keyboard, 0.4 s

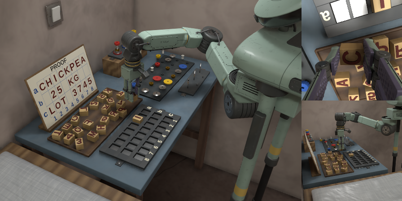R -62 764 1118, 0 100 0, -68 0 -73, 35. Base. Camera 852, 1 58 82, 100 -2 0

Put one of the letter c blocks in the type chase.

> d3 s57 e35 l1 x7
